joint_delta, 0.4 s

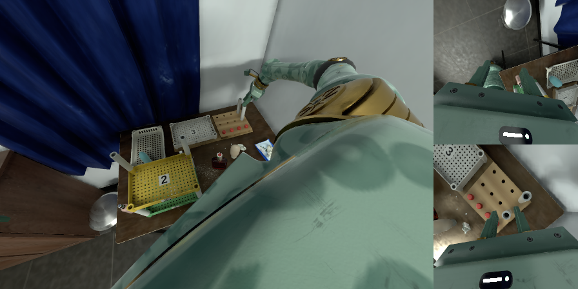R joints 28 75 -47 56 132 -61 -51, 403 -630 161, 37 21 -90, 48 -88 0, 34. L joints 61 50 -56 89 106 -113 -82, 512 328 278, 8 -4 -100, 48 -87 7, 63. Torso joints 429. Base. Head -47 57. Camera 86 -52 703, 37 -40 -84, -74 -68 0

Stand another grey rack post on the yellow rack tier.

R498478501476492507484500 L500499500499500500500500 B500500500
